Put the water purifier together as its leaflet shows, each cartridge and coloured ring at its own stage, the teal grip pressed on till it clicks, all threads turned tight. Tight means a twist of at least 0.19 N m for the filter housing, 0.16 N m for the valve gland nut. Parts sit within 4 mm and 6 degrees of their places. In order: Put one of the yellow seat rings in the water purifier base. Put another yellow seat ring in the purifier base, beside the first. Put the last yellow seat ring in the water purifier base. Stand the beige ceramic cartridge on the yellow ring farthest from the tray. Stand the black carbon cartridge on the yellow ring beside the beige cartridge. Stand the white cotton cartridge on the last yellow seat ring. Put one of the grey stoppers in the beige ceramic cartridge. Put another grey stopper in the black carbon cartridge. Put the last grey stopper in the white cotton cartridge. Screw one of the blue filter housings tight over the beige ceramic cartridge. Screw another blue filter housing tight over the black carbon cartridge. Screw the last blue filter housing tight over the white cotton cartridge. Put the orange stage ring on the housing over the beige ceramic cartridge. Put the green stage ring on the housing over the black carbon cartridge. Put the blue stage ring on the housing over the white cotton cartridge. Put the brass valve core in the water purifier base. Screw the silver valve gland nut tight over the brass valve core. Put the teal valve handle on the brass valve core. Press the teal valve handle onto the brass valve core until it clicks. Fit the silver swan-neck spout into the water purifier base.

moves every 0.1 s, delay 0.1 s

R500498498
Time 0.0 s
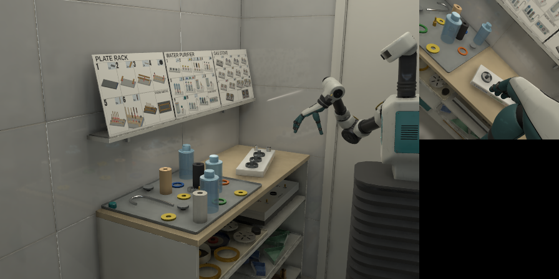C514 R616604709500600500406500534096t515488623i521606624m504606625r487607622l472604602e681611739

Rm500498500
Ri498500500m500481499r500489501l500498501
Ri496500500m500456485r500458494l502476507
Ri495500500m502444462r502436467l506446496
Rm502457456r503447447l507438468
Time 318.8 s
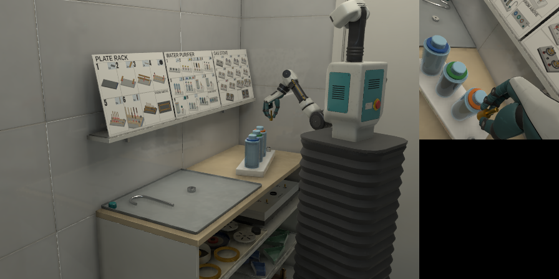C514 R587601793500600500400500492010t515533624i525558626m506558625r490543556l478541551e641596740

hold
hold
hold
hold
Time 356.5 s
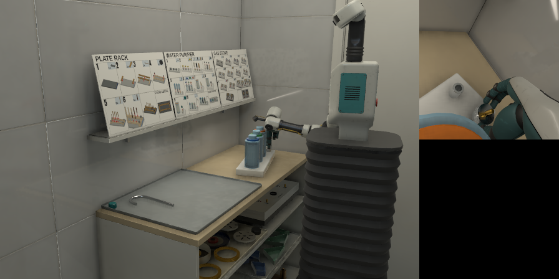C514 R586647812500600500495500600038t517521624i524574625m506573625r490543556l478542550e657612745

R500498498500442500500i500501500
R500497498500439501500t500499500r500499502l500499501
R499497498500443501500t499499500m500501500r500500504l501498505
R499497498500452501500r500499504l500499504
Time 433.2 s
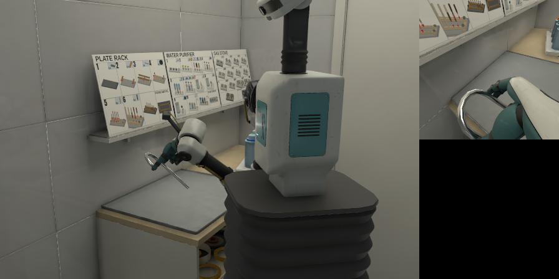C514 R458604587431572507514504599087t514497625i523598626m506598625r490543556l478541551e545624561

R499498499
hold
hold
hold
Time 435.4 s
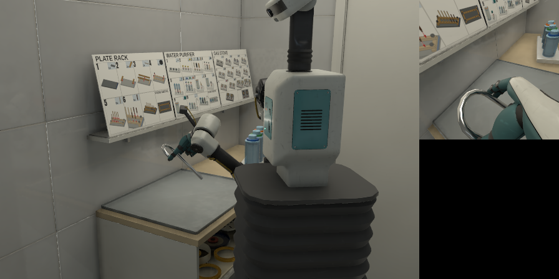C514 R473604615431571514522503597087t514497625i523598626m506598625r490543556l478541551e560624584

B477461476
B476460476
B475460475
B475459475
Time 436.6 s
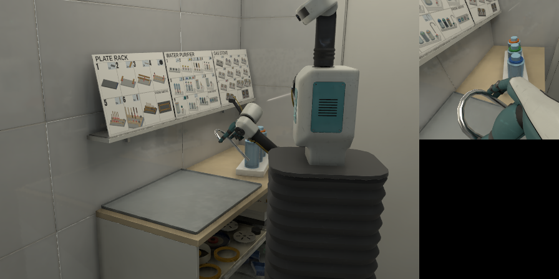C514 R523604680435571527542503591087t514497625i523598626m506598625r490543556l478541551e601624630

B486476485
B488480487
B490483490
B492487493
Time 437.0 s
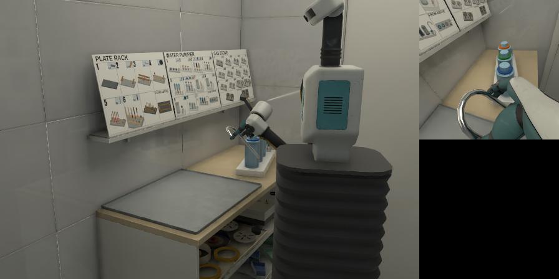C514 R535604692436571530546503589087t514496625i523597625m506598625r490543556l478541551e609624637

B495492495
B498496497
B499497498
B499495497
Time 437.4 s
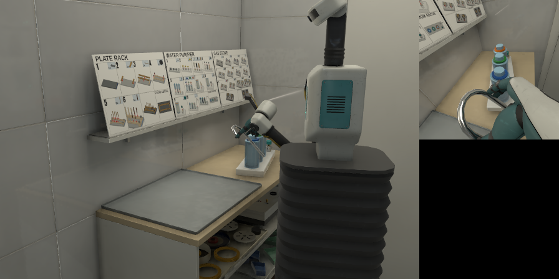C514 R538604695437571531547503588087t514496625i523597625m506598625r490543556l478541551e612624639

B498490494
B497483491
B496478489
B495473486
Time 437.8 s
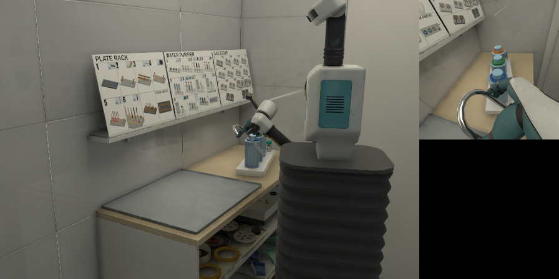C514 R542604701438571533549503587087t514496625i523597625m506598625r490543556l478541551e616624647

B494469484
B493465481
B493462479
B492458477
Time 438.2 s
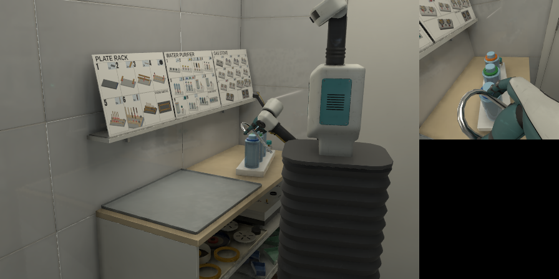C514 R553604717439571535553503585087t514496625i523597625m506598625r490543556l478541551e625624659

B491455476
B490453475
B490453474
B490451473
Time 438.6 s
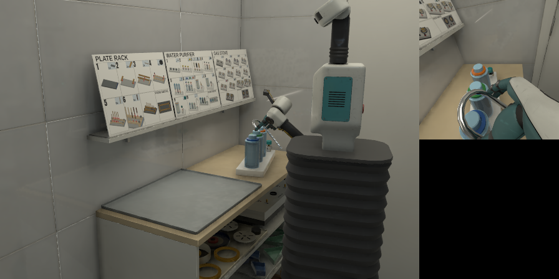C514 R570604738442571540559503581087t514496625i523597625m506598625r490543556l478541551e638624675

B490451473
B490451473
B491452474
B491453475
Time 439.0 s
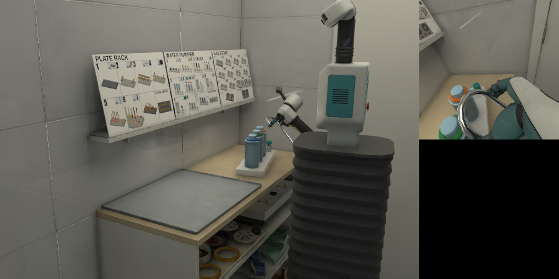C514 R590604759445571544565503576087t514496625i523597625m506598625r490543556l478541551e652624691

B491456476
B492458477
B493462480
B493465481
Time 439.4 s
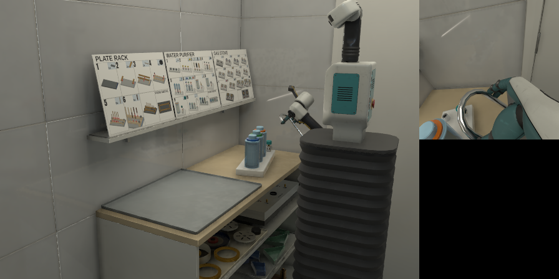C514 R610604776448571548570503571087t514496625i523597625m506598625r490543556l478541551e666624703

B494469483
B495474486
B496479489
B497484491
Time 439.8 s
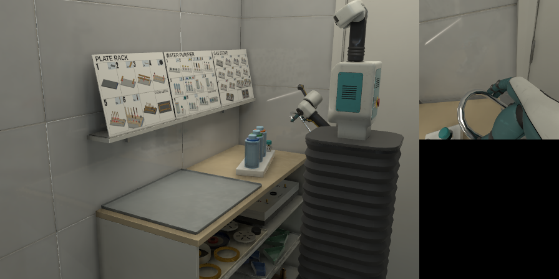C514 R623604788450571550573503568087t514496625i523597625m506598625r490543556l478541551e675624711

B498489494
hold
hold
hold
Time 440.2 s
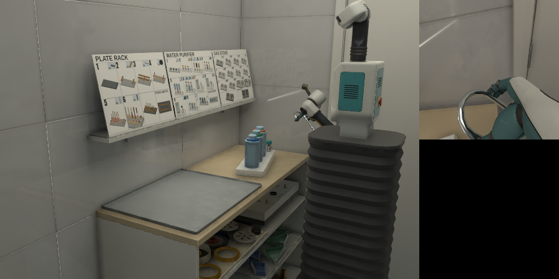C514 R628604791451571551574503567087t514496625i523597625m506598625r490543556l478541551e677624713

hold
hold
hold
hold
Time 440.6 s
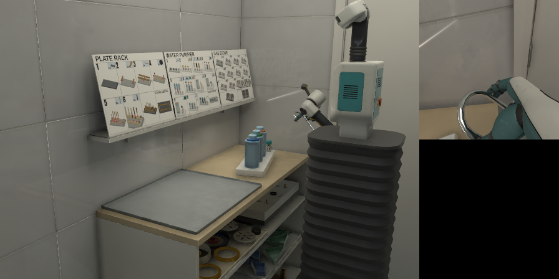C514 R627604790451571551574503567087t514496625i523597625m506598625r490543556l478541551e678624713

hold
Rt503526501i499483502m500490500
hold
hold
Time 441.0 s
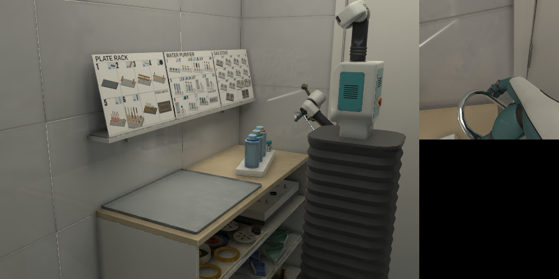C514 R627604790451571551574503567087t515496625i523598626m506598625r490543556l478541551e678624713

R488498506499493502500
R476497514498486504500
R464496521497480506500
R459496524496476508500
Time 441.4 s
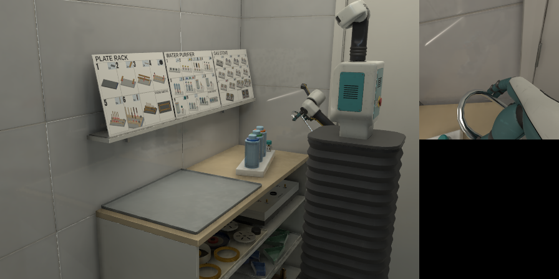C514 R621604794443570543566507575087t515496625i523598626m506598625r490543556l478541551e683622725

R457495524496474509500
R459495522496475509500
R461496520496476510500t500526500m500490499
R459496519496474512500
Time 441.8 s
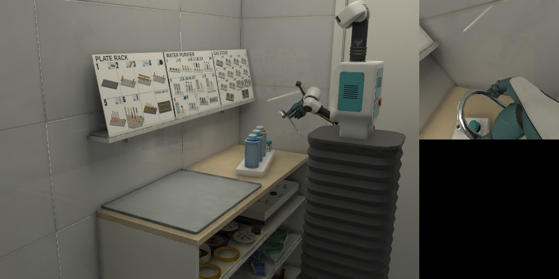C514 R604602803425564517536517592087t515496625i523597626m506598625r490543556l478541551e700605752

R459496519496473514500
R461495518497473516500
R464494516499474518500
R470493512501476519500
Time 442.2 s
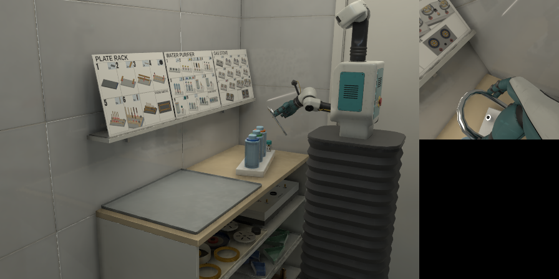C514 R588601809414548485497525597087t514496624i523597626m506598625r490543556l478541551e704590765

R477493508502479519500
R485494505502484517500
R491496502502489514500
R494498499502491512500
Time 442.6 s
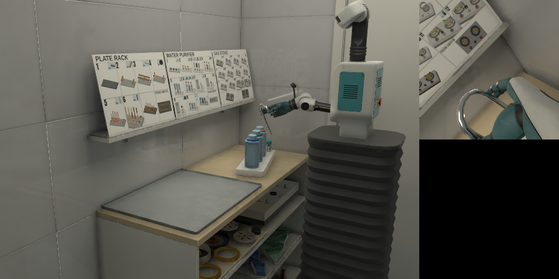C514 R580598811412527462466519592087t514496624i523597626m506598625r490543556l478541551e701590767

R495498498502492511500
R495501499502492511500
R496505499502493510500t502526501
R496508499501494508500
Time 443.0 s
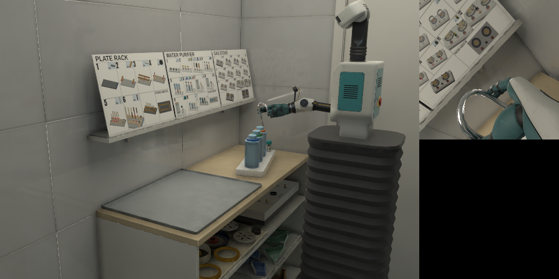C514 R578599811414515452453510588087t514496624i523597626m506598625r490543556l478541551e699589768

R496509498501494507500
R495509498501494508500
R495508497502494509500
R495513497501495508500
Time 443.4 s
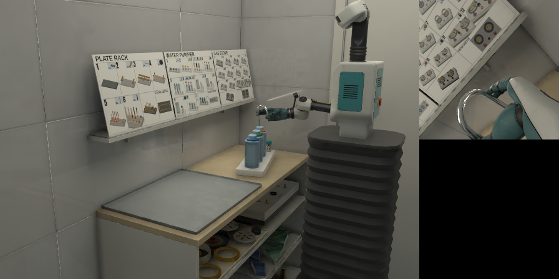C514 R577603811416505445446504584087t514496624i523597626m506598625r490543556l478541551e694592769

R496521498501496506500
R498523498
R499519498
R500510498
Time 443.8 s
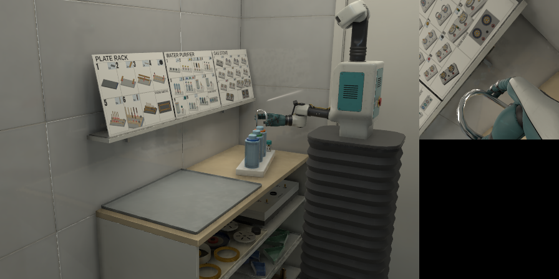C514 R576610810419500442442499581087t514496624i523597626m506598625r490543556l478541551e688597766

hold
hold
hold
hold
hold
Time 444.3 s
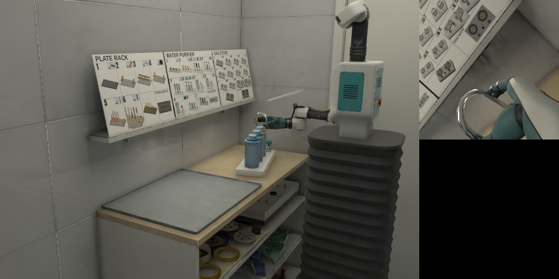C514 R576613810419500442442499581087t514496624i523597626m506598625r490543556l478541551e688597766

R501498499
R502498500
hold
Rt503526501
hold
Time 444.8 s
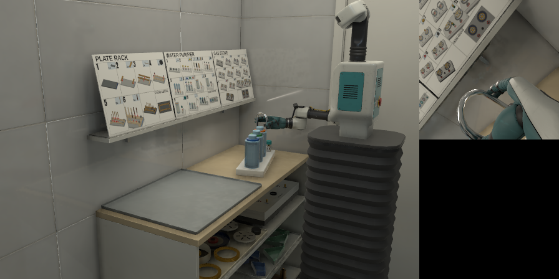C514 R576613810419500442442499581087t514496624i523597626m506598625r490543556l478541551e688597766

hold
R499500498498500502500
R499502497496500503500
R499502497496500503500
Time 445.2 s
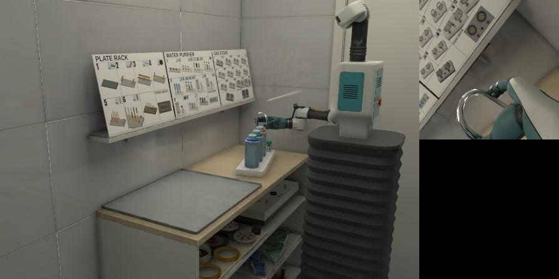C514 R576613810419497442442500581087t515496624i523597626m506598625r490543556l478541551e687598766

hold
hold
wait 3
R499500499
R499503499
